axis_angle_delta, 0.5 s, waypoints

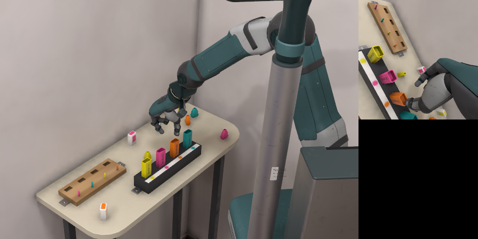R 456 322 119, 10 -26 -96, 49 85 -18, 20, tips 15 22 125, 15 70 126, 6 44 74. Base. Camera -905 455 1083, 82 -10 -56, -10 -99 3

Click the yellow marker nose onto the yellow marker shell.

position: 0.9 4.2 -2.4; rotation: -0.52 0.23 0.82 41.1; gripper: 2.0; thumb: 0.0 0.0 0.0; index: 0.0 0.0 0.0; middle: 0.0 0.0 0.0
base: 0.0 0.0 0.1
